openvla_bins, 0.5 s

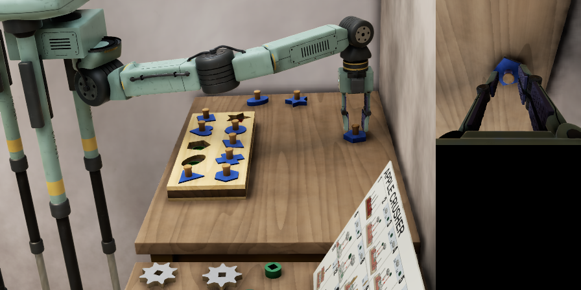R 362 -58 1790, 8 91 41, 99 -5 -9, 34. Base. Camera 751, -8 -91 -41

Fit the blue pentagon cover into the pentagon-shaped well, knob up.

128 131 130 128 128 128 1 128 128 128
